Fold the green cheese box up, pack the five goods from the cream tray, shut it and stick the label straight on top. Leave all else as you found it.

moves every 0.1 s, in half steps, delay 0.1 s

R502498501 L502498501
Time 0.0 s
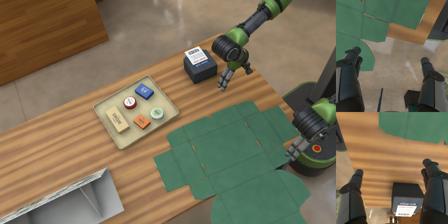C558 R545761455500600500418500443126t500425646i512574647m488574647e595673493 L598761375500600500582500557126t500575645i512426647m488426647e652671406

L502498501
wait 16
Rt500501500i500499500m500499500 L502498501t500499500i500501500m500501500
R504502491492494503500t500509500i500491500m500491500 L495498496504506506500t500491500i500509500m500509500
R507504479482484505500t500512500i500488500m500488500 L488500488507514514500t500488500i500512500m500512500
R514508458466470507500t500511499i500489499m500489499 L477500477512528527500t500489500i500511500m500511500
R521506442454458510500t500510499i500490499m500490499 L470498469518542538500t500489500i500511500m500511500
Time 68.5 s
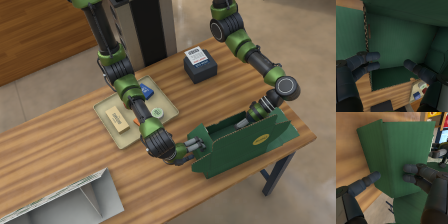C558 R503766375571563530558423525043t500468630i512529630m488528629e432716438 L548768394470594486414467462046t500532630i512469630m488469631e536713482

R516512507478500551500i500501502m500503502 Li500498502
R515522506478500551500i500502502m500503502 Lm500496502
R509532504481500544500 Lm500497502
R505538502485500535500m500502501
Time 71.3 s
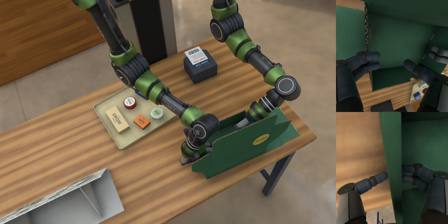C558 R502783374517598507590482539022t500484626i512523629m488523629e445713435 L549768394471595486414468461046t500532630i512469631m488468632e536713482

Rt500505499i500494499m500494499
Rt500506498i500495499m500494499 Lm500499500
R499498502t500507498i500495499m500494499 Lm500500499
Rt500507497i500495499m500494498 Li500499501m500501499
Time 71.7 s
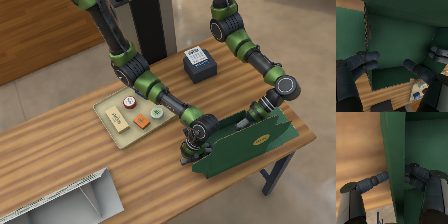C558 R502783374517598507590481539013t500487626i512518628m488517629e445713435 L549768394471595486414468461048t500532630i512469631m488465633e536713482

Rt500507497i500495499m500494498 Lm500502499
Rt500507497i500494499m500494498 Lm500502499
Rt500507498i500495499 Lm500502499
Rt500507497i500495499m500495499 Li500500501m500502500
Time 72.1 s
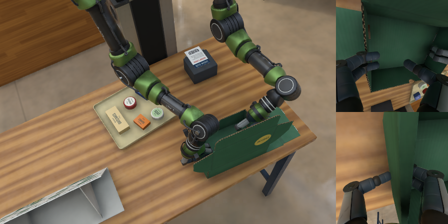C558 R502783374517598507590481539005t500491625i512513628m488513628e445713435 L549768394471595486414468461047t500532630i512469631m488468631e536713482

Rt500508496i500494498m500494498 Lm500502500
Rt500509495i500493497m500493497
Rm500492497 Li500499500m500501500
Rt500510495i500493497 Li500499500
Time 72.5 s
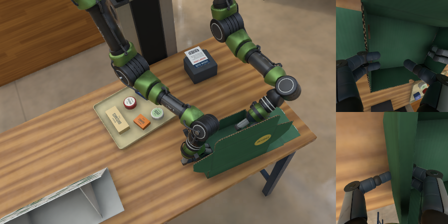C558 R502783374517598507590481539004t500492626i512513629m488513629e445713435 L549768394471595486414468461045t500532630i512470631m488470631e536713482

L496508505498500504500
R502498501499500502500 L493514506499500508500
R500500500 L492518508
R498500499 L494518508499500508500
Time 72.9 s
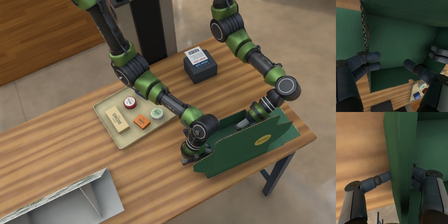C558 R502783374517598507590482539004t500492626i512513629m488513629e445713435 L549768393470594486414467462044t500532630i512471630m488471630e536713482

R496500498499500502500 Lm500498501
R495498498 Li500497502
R494498499 Li500496502m500496502
R492498499
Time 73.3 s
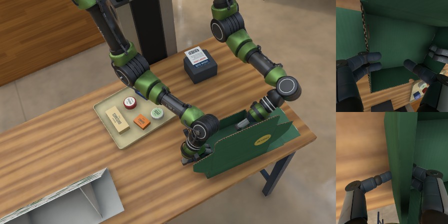C558 R502783374516598507591483539004t500493626i512514629m488513630e446712435 L549768394469594486414466462043t500532630i512472629m488473629e536713482

Li500495503m500495503
Lm500495503
Li500494503m500495503
Lm500495502
